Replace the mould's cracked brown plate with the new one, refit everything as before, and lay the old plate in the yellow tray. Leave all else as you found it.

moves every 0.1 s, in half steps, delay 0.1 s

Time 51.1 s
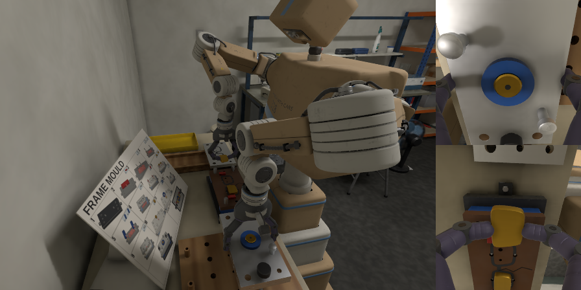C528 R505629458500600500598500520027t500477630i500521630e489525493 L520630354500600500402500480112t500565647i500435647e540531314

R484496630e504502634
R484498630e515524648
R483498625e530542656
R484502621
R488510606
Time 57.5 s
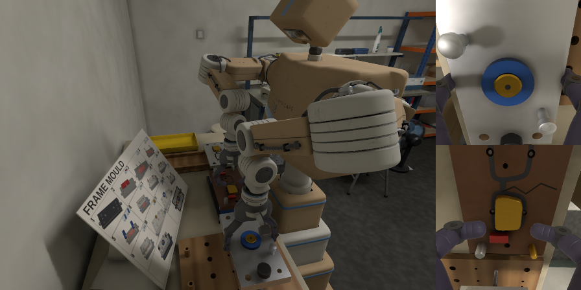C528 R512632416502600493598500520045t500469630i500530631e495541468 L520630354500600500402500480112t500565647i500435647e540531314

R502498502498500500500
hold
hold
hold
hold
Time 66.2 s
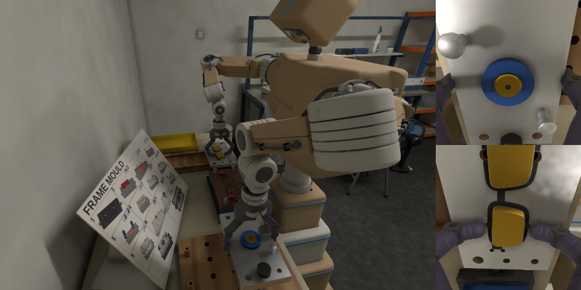C528 R502645488501600491598500520045t500468629i500530630e493549540 L520630354500600500402500480112t500565647i500435647e540531314

R502482500t500501500
R502466500t500501500i500499500
R503444497
R502430490502500500500t500502500
R503444466506500501500t500506499i500492498e479450446
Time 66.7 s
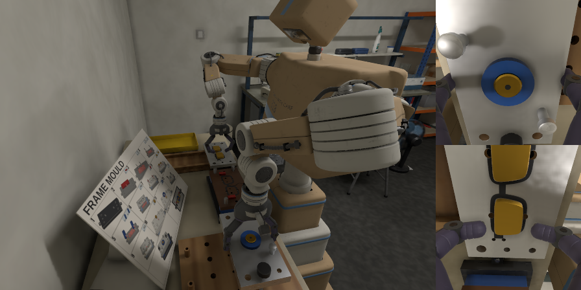C528 R502638488501600491598501520045t500469630i500531631e493544541 L520630354500600500402500480112t500565647i500435647e540531314

R505468438510500500500t500502500i500497500e461458394
R506486407516500501500t500507498i500490497e455476347
R506494385520500504500t500499500i500501501e467484319
R508498375520500504500e499476303 L504492501
R508496375520500504500e520478320
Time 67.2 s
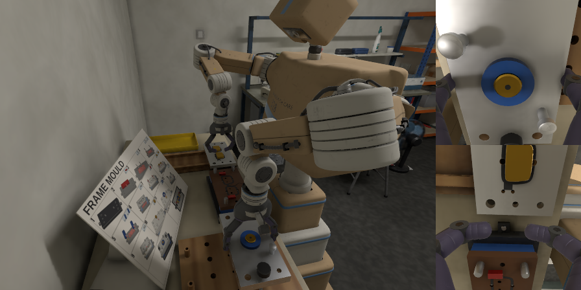C528 R502630469500600503598500520032t500475629i500524629e485535510 L520630354500600500402500480112t500565647i500435647e540531314

R509498391516498503500e536486350
R510500414512498503500e542492382
R505508446507500504500e533498421
R503514474
R502512492
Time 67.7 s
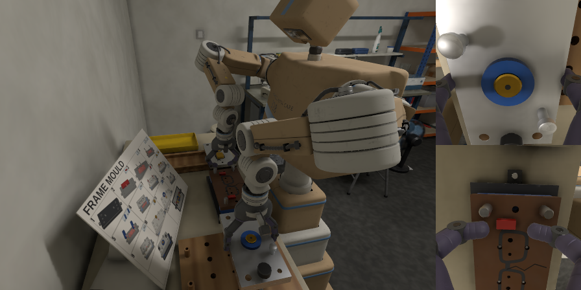C528 R504631444497598517598500520038t500472630i500527630e493531474 L520630354500600500402500480112t500565647i500435647e540531314

hold
R501498504500498500500
hold
hold
hold
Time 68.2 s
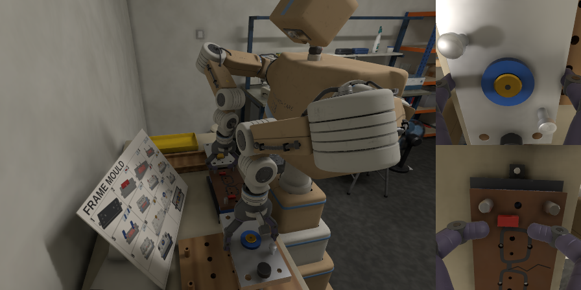C528 R504633442496598517598500520038t500472630i500527630e494532472 L520630354500600500402500480112t500565647i500435647e540531314

hold
hold
R503498505
hold
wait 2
R502514502
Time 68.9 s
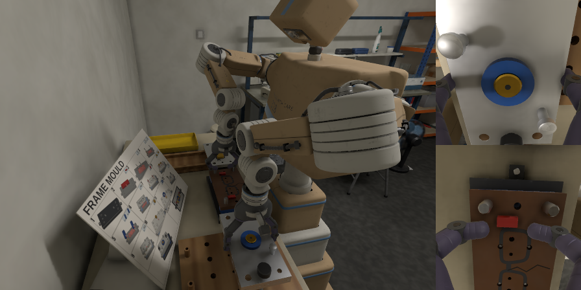C528 R504633443496598517598500520038t500472630i500527630e494532472 L520630354500600500402500480112t500565647i500435647e540531314

R502528502t500505500i500495500
R502528502
R502522502
R502512502t500503500i500495500
Ri500495500
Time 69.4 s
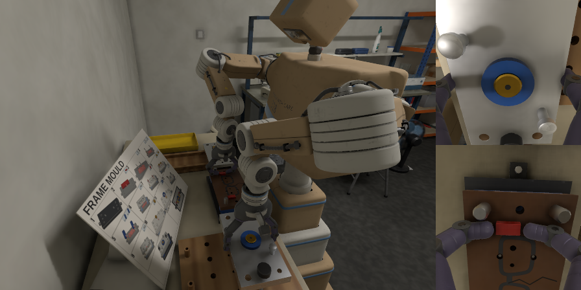C528 R504639443497598518598500520029t500477630i500523630e494537471 L520630354500600500402500480112t500565647i500435647e540531314

R502498502i500495500
R502500502t500503500i500495500
Rt500498500i500499500
R502500502t500508496i500487493
Rt500517490i500474483
Rt500523485i500467473
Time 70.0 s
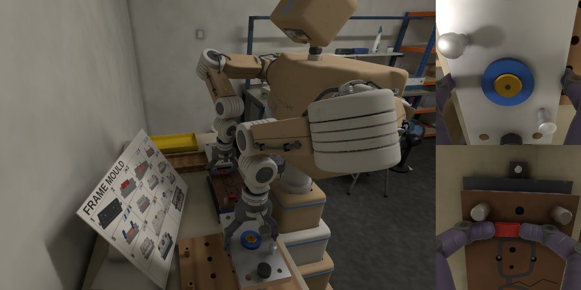C528 R504640443497598517598500520021t500480629i500517629e494537471 L520630354500600500402500480112t500565647i500435647e540531314

Rt500519488i500471479
Rt500517491i500473483
R502496502t500514494i500478488
R502490502t500510495i500482491
R502482502
R502466502
R501452506t500512494i500480489
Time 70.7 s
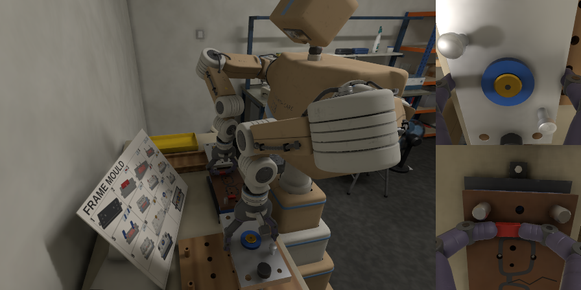C528 R504638443496598517598500520020t500481629i500517630e494536471 L520630354500600500402500480112t500565647i500435647e540531314

R499452522
R498462547t500510495i500482490
R493480578
R488492606e472484590
R483498625e475488607
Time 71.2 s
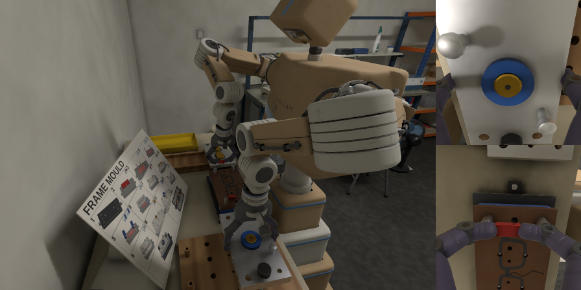C528 R502629451496598517598500520020t500480629i500517630e491529481 L520630354500600500402500480112t500565647i500435647e540531314

R483498629t500512494i500480489e484490613
R484498630t500511495i500482490e493494619
R484498630e502498625
R484498632e515500632
R484498630e529502631
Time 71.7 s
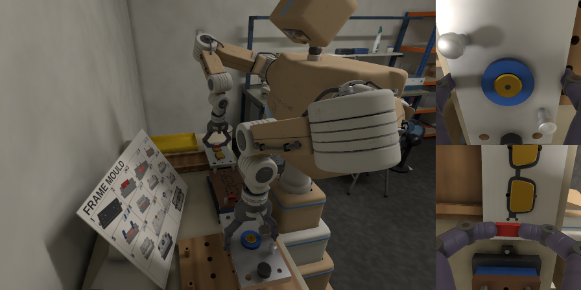C528 R498629484496599517598500520020t500480629i500517630e488527512 L520630354500600500402500480112t500565647i500435647e540531314

R487502620
R488510604t500513493i500478487
R491530570t500516491i500475484
R495548542t500515491e508554539
R498546518
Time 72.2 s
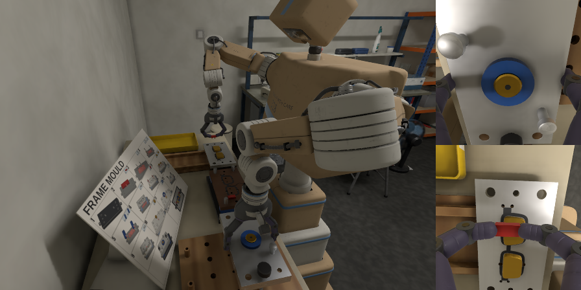C528 R494632512497599517598500520020t500480629i500517630e497531542 L520630354500600500402500480112t500565647i500435647e540531314

R501536506t500518489i500472481
R502518500
Rt500514492i500477486
Rt500511494i500482490
R502498500
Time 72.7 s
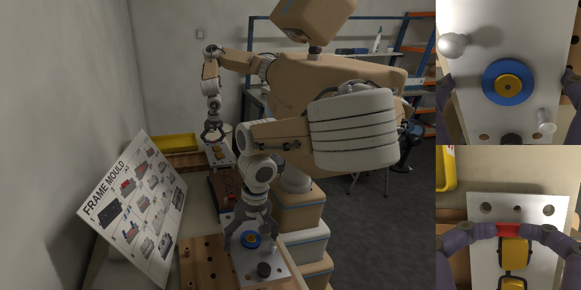C528 R493640515497598517598500520020t500480629i500517630e496538544 L520630354500600500402500480112t500565647i500435647e540531314

R502500500
R502504498
R501508496e497518497
R500508498e498522500
R502506500e500518502
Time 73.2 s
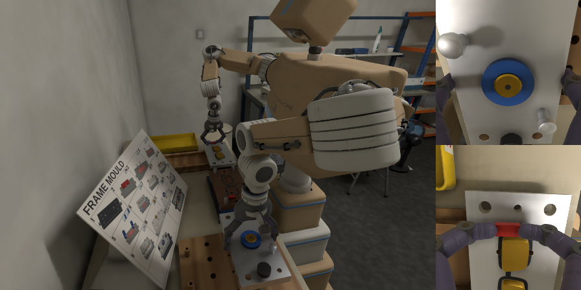C528 R493642514496598517598500520020t500480629i500517630e496540544 L520630354500600500402500480112t500565647i500435647e540531314

R502504500
R502504500
R502504500
R502504500
hold
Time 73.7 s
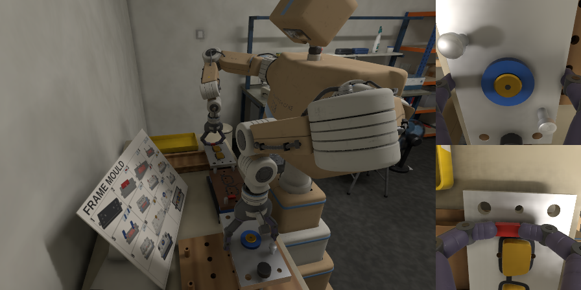C528 R493644514496598517598500520020t500480629i500517630e495543544 L520630354500600500402500480112t500565647i500435647e540531314

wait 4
R502498500
hold
hold
R502500498
R502504498
R502504500t500512494i500480489
R502504500t500514492i500477486
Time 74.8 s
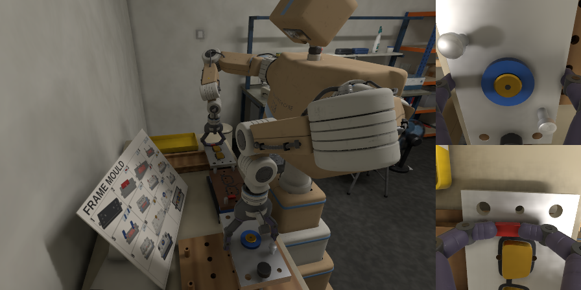C528 R493645514496598517598500520020t500480629i500517630e495544544 L520630354500600500402500480112t500565647i500435647e540531314

Rt500517490i500474482
Rt500519488i500471479
Rt500521486i500468476
Rt500523485i500466473
Rt500518489i500472481
Rt500506497i500489495
R502500500t500499500i500500501
Rt500496500i500503500
R502498500t500495500i500505500
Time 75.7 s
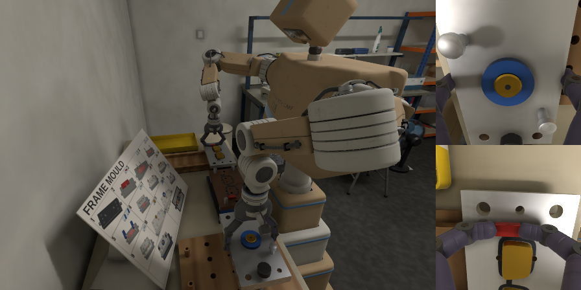C528 R493645514497598517598500520022t500480629i500518630e495544544 L520630354500600500402500480112t500565647i500435647e540531314

Rt500490502i500511501
Rt500490502i500511501
Rt500493501i500511501
Rt500495501
R502498502t500499501i500503501
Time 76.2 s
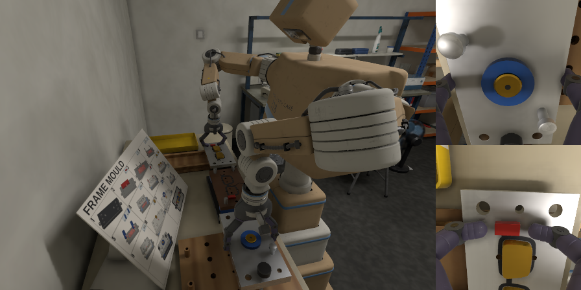C528 R493645514496598517598500520043t500470630i500529630e495544544 L520630354500600500402500480112t500565647i500435647e540531314

R502484502t500501501i500499501
R502468500t500503500i500497500
R504444499i500497500
R504428491t500509497i500490496
R507442469496500499500t500515494i500479490
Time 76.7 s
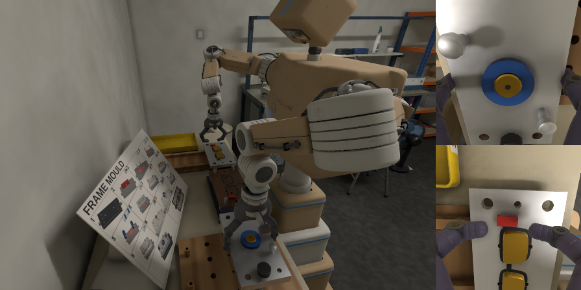C528 R493637514496598517598500520040t500471630i500528631e496540545 L520630354500600500402500480112t500565647i500435647e540531314

R512464443494500499500t500499500i500501500
R516484414491500496500t500494502e467482434
R519494392489500496500
R521496382486500497500
R521498382486500497500i500502501
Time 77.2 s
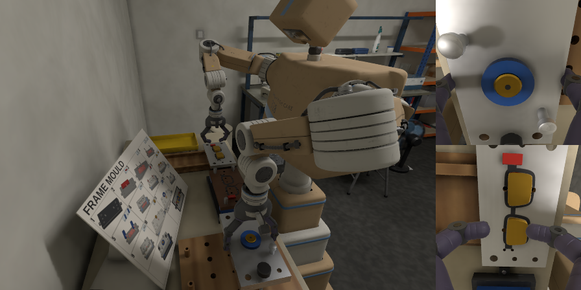C528 R497630493498599510598500520037t500473630i500526630e491533532 L520630354500600500402500480112t500565647i500435647e540532314

R524498380484500497500
R522498380484500497500e484506415
R521498382484500497500e492504412
R521498382484500497500
R523498384484500499500
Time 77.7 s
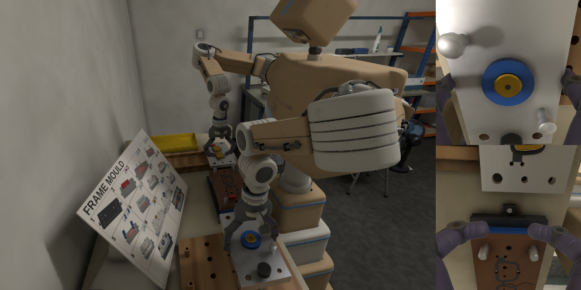C528 R501630463501600499598500520039t500472630i500528630e486534507 L520630354500600500402500480112t500565647i500435647e540531314

R520496386484500499500
R521498382484502499500
R521498382484500497500
R521498384486500497500
R518496385486500499500e524512425
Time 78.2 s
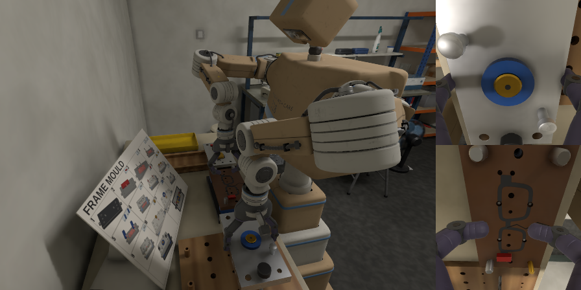C528 R507630428504599485598499520039t500472630i500528631e488539486 L520630354500600500402500480112t500565647i500435647e540531314

R517498401486500499500e523510440
R515500421488500499500
R510508453492500500500
R505514478
R501510496
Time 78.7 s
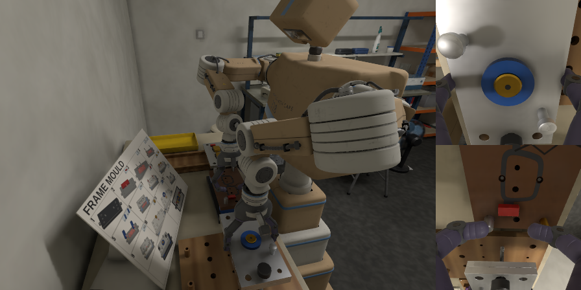C528 R511632406505597477598500520039t500472630i500528631e493542470 L520630354500600500402500480112t500565647i500435647e540531314

R500502502
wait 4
R501496504
hold
hold
R503498505
hold
hold
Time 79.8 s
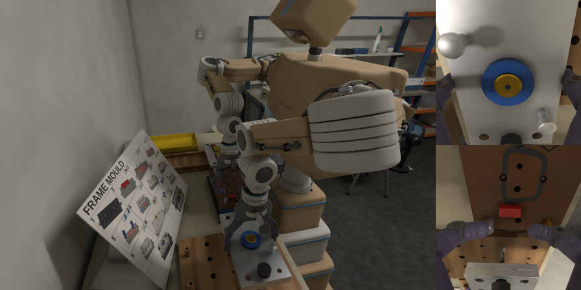C528 R511633406505597477598500520039t500472630i500528631e494543470 L520630354500600500402500480112t500565647i500435647e540531314

R501506504
R503516505
R503522505
R503524503t500506500i500495500
R503518503
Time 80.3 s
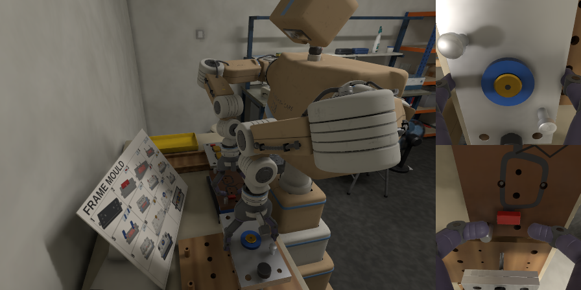C528 R511636406505597477598500520039t500472630i500528631e494545470 L520630354500600500402500480112t500565647i500435647e540531314

R503512503i500495500
Ri500495500
R502500502t500501500i500495500
Rt500502500
R502500502t500503500i500496500
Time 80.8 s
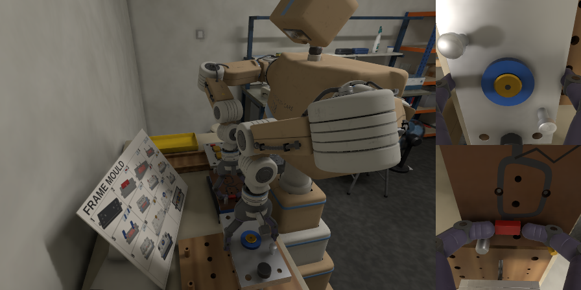C528 R511639406505597477598500520026t500478630i500521630e494548469 L520630354500600500402500480112t500565647i500435647e540531314

Rt500500501i500500501
Rt500507496i500487493
Rt500516490i500474483
Rt500522485i500466473
Rt500520487i500469477
Rt500519489i500471481
Rt500515492i500475486
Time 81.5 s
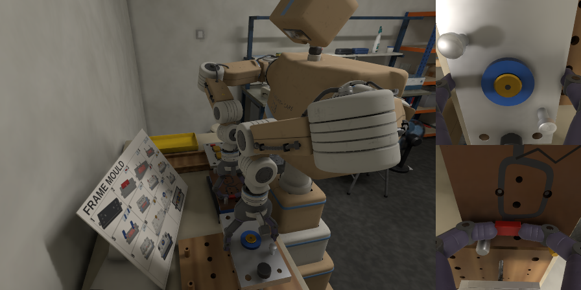C528 R511640406505597477598500520020t500481629i500518629e494548469 L520630354500600500402500480112t500565647i500435647e540531314

R502492502t500511494i500480489
R502484502t500514492i500477486
R501466504
R501452506t500510495i500482490
R499452522
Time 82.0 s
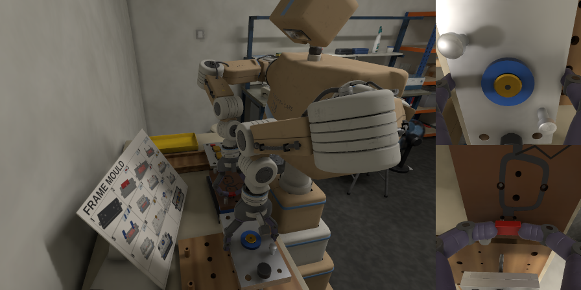C528 R511635406505597477598500520020t500481629i500518630e493546470 L520630354500600500402500480112t500565647i500435647e540531314

R497462544
R492478576
R486492605t500513493i500479487e469486589
R484498621t500516491i500475484
R485498628t500518489i500472481 Lt500448496i500574484
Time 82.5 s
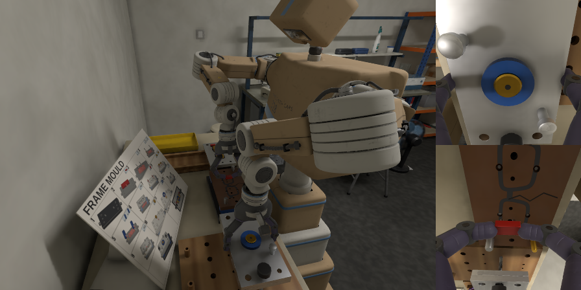C528 R508629424504597476598501520020t500481629i500517630e488540484 L520630354500600500402500480112t500565647i500435647e540531314

R485498628t500520487i500470477
R484498630t500522485i500467474
R484498630t500523484i500466472
R485500626e525498630
R485504619e538500629
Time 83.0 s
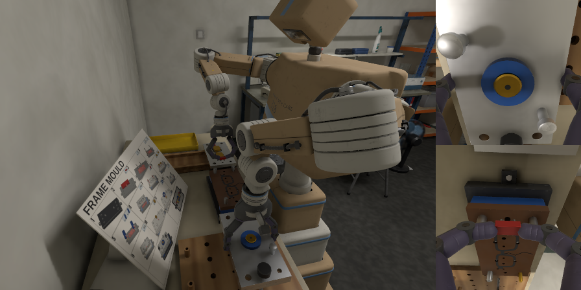C528 R504629458504597476598500520020t500481629i500517630e486540518 L520630354500600500402500480112t500564647i500435647e540531314

R488510604e542508607
R492530576t500521485i500467474
R495546542t500522485
R498550518t500519488i500470478
R501538506t500516491i500475483
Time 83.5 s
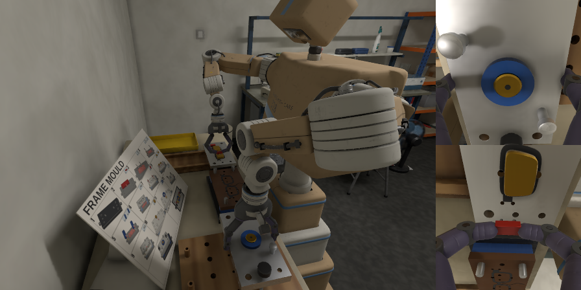C528 R501637478505597476598500520020t500481629i500518630e494544542 L520630354500600500402500480112t500564647i500435647e540531314

R502518500t500512493i500479487
Rt500510495i500482490
R502498500
hold
hold
R502502500
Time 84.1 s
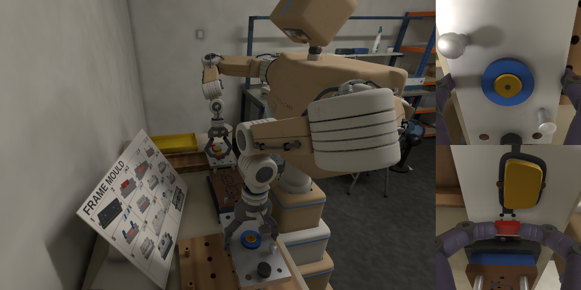C528 R501641478505597477598500520020t500480629i500517630e494548542 L520630354500600500402500480112t500564647i500435647e540531314

R502508500
R502510500
R502506500
R502504500
R502504502
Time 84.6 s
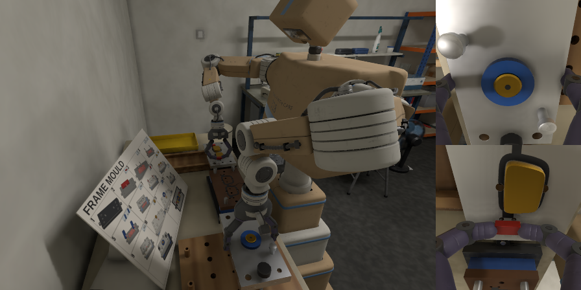C528 R501643478505597477598500520020t500480629i500517630e494549542 L520630354500600500402500480112t500564647i500435647e540531314

R502504502
R502502500
R502502500
hold
hold
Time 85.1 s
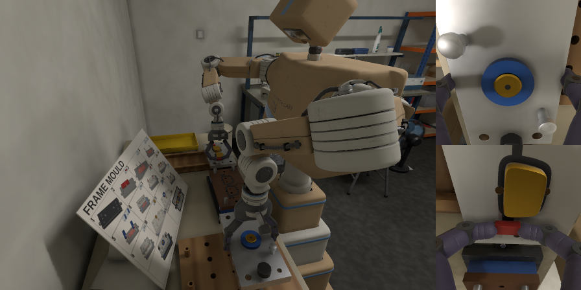C528 R501644478505597477598500520020t500480629i500517630e494550542 L520630354500600500402500480112t500564647i500435647e540531314

hold
hold
hold
R502496500
R502496498
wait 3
R502500500
R502504500
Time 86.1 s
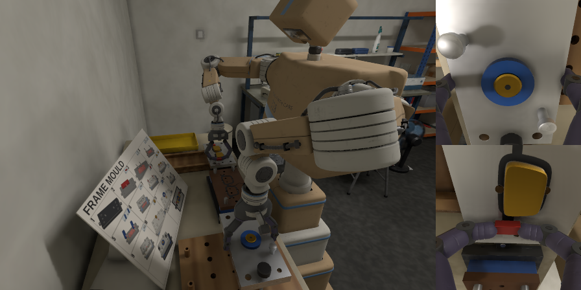C528 R501644477505597477598500520020t500480629i500517630e494550541 L520630354500600500402500480112t500564647i500435647e540531314

R502506500
R502504500
Rt500512494i500480488
Rt500514493i500477486
Rt500517491i500474483
Rt500519489i500471479
Rt500515491i500476484
Rt500505498i500490496
R502500500t500499500i500501500
R502498500t500497500i500503500
